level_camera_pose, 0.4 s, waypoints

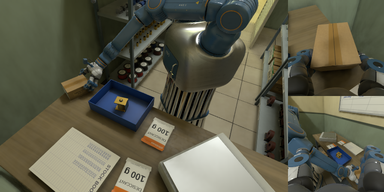R -160 259 870, 37 17 -91, -92 -5 -39, 115, tips 0 -72 116, 15 70 117, -15 70 117. L -301 614 666, -67 56 -48, -58 0 82, 83, tips 0 52 116, 15 -54 118, -15 -53 118. Camera 660, 2 74 68, 100 -3 0
R460565467537517409408495461115t500500500i500500500m500500500 L425654416433556452442500582083t500500500i500500500m500500500

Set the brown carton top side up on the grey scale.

L425649416433556452442500582068t500480498i500519499m500519499
